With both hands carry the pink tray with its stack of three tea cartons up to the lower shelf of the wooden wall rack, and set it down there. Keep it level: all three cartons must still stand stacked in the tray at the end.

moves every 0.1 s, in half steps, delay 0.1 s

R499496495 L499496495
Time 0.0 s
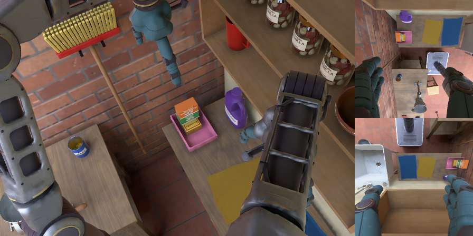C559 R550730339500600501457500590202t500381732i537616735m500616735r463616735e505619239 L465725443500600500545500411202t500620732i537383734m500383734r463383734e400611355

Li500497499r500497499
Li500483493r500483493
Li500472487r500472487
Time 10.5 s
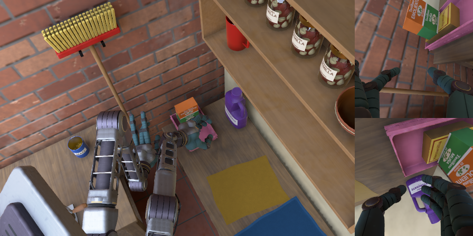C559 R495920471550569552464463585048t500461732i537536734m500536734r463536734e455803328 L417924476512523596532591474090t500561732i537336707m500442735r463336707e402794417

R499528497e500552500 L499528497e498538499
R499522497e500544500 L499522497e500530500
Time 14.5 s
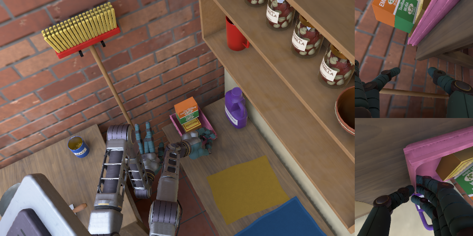C559 R497942468550569553462463585000t500489730i537507732m500517735r463502730e454821328 L418949476513520597531592477090t500561732i537336707m500442735r463336707e404823417

R496490491
R496486484500498500500
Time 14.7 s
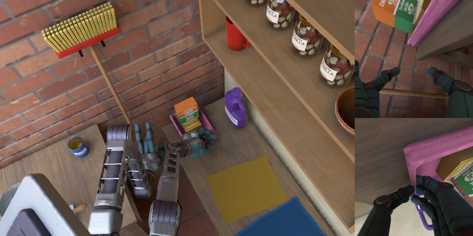C559 R497942468550569553462463585000t500489730i537507732m500517735r463502730e454821328 L418949476513520597531592477090t500561732i537336707m500442735r463336707e404823417

R495484474500494500500
R495486465500494500500
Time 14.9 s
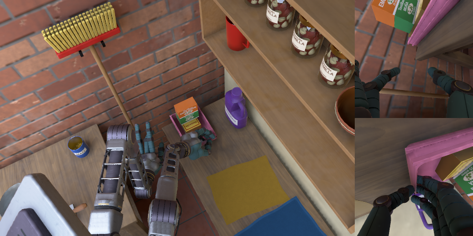C559 R496941467549569553461462584000t500489730i537508732m500517735r463502730e454818328 L418949476513520597532592477090t500561732i537336707m500442735r463336707e404823417

R489490456500492500500i500493497m500482493 L501496498502500501500
R482492452500492500500e489450498
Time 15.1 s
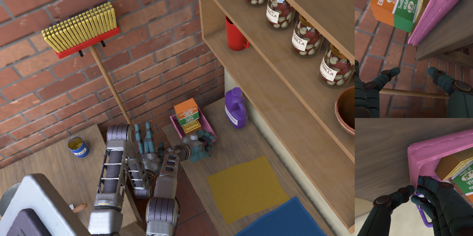C559 R496940463548568555459462583000t500489730i537508733m500517735r463502730e453812328 L418949476513520597531592477090t500561732i537336707m500442735r463336707e404824417

R477494449498490499500 L501496498502502501500
R469494449498488499500t500516493i500490496 L501496498
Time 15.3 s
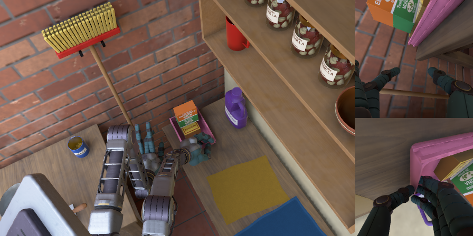C559 R494940459546568557457461581000t500489730i537509733m500517735r463502730e451805328 L418949476513519597531592478090t500561732i537336707m500442735r463336707e404824417

R460494453498486499500
R453494461498486499500 L501496498
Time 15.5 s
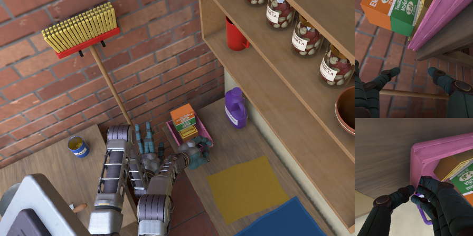C559 R490940454543568559453461579000t500489730i537509733m500517735r463502730e449799327 L418949477514519597531593478090t500561732i537336707m500442735r463336707e404824417

R457494470498488499500 L501496498
R463496476498490499500 L503496499502500501500
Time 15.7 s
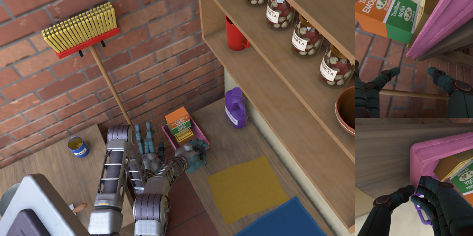C559 R486940451540568561449461577000t500489730i537509733m500517735r463502730e446794327 L418949477514519597531593478090t500561732i537336707m500442735r463336707e404824417

R472496481498492499500
R475496483498494499500
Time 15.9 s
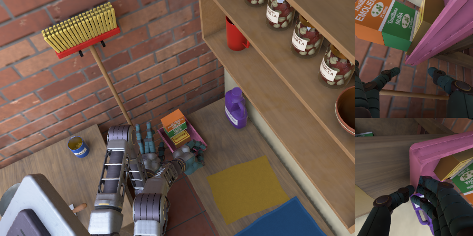C559 R482940449539568562446462575000t500489730i537509733m500517735r463502730e446792326 L419949477514518597530593478090t500561732i537336707m500442735r463336707e404825417

R481496489500494500500
R486494492
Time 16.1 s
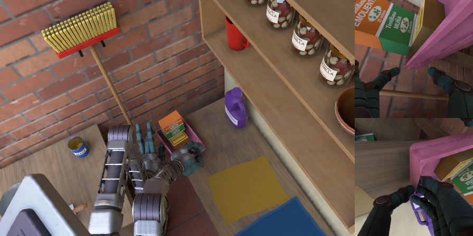C559 R480940447538568563445462574000t500489730i537509733m500517735r463502730e446791326 L418949477514518597530593478090t500561732i537336707m500442735r463336707e404825417

hold
hold
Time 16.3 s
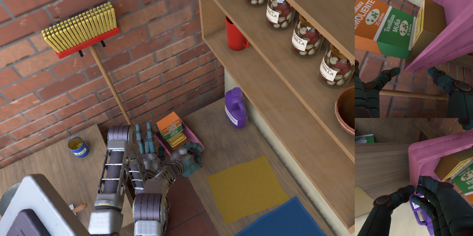C559 R479940447537568563444462574000t500489730i537508733m500517735r463502730e447790326 L418949477514518597530593478090t500561732i537336707m500442735r463336707e404825417

R499496497497498501500
hold
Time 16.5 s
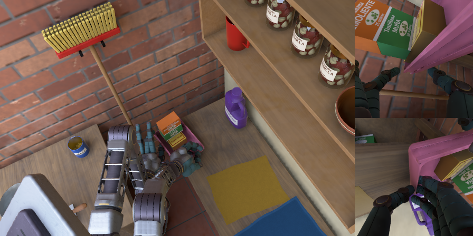C559 R479940447537568563444462574000t500489730i537508733m500517735r463502730e447790326 L418949477514518597530593478090t500561732i537336707m500442735r463336707e404825417

hold
Ri500490495r500499500
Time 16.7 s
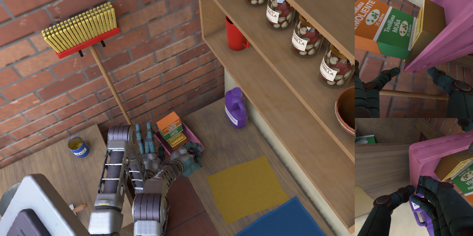C559 R479940447536569562444463574000t500489730i537508733m500517735r463502730e446790326 L418949477514518597530593478090t500561732i537336707m500442735r463336707e404825417

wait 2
R501496498
hold
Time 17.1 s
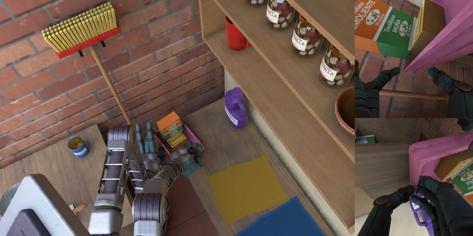C559 R479940447536569562444463574000t500489730i537508733m500517735r463501730e446790326 L418949477514518597530593478090t500561732i537336707m500442735r463336707e404825417

hold
Rt500515494i500489495m500481493
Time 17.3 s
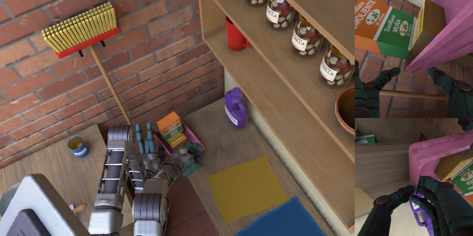C559 R479940447536569562444463574000t500489730i537508733m500517735r463501730e446790326 L418949477514518597530593478090t500561732i537336707m500442735r463336707e404825417

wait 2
R500494496501502498500 L502488497503502502500t500494500m500506500
R499496497500504500500 L503484495508502502500t500489500m500511500
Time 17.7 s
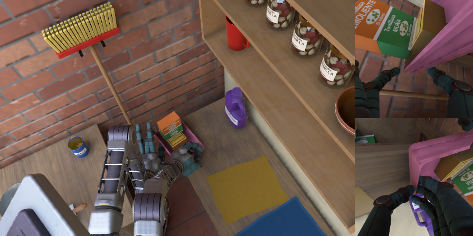C559 R479940447537569562444463574000t500488731i537508733m500517736r463501730e446790326 L418949477514518597530593478090t500561732i537336707m500442735r463336707e404825417

R498496496500504500500 L504484493508500502500t500488500m500512500
R499494497500504500500 Lt500488500m500512500
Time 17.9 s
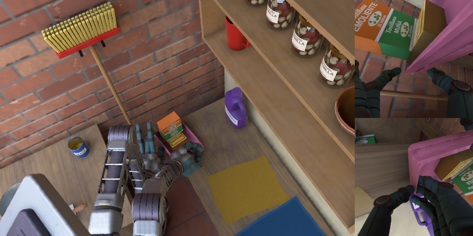C559 R479940447538569562445463575000t500488731i537508733m500517736r463501730e445791326 L419948476515516598529594480081t500556732i537336707m500447735r463336707e405825417

R499496495500504500500 Lt500488500m500511500
R499496497500504500500 L498494499502500501500t500494499i500502502m500509498r500502502
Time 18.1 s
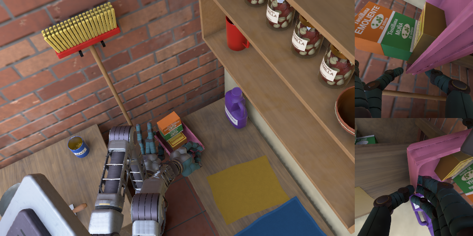C559 R479940447539569561446463576000t500488731i537507733m500517736r463501730e444791326 L419947476514515598529594482066t500549732i537336707m500455735r463336707e405826417

Lt500499500i500499500m500501500r500499500
Lt500496499i500501501m500505499r500501501
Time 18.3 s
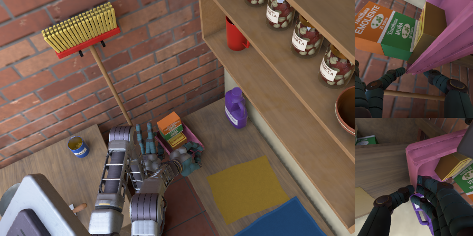C559 R479940447540569561448463577000t500488731i537507733m500517736r463501730e444791326 L419947476514515598528594482054t500544732i537336707m500462734r463336707e405826417

R498494496500500500500 Lt500488497i500505505m500516496r500505505
Lt500480495i500510508m500527492r500510508
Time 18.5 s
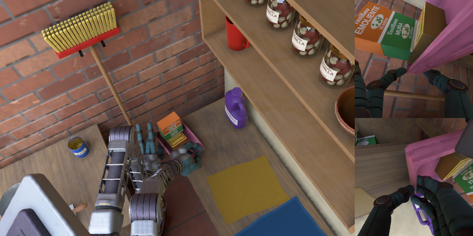C559 R479940447540569561448463577000t500488731i537507733m500517736r463501730e443791326 L419947476514514598528594482053t500544732i537336707m500462734r463336707e406826417

Lt500484496i500512509m500520494r500512509
Lt500487497i500510508m500515496r500510508
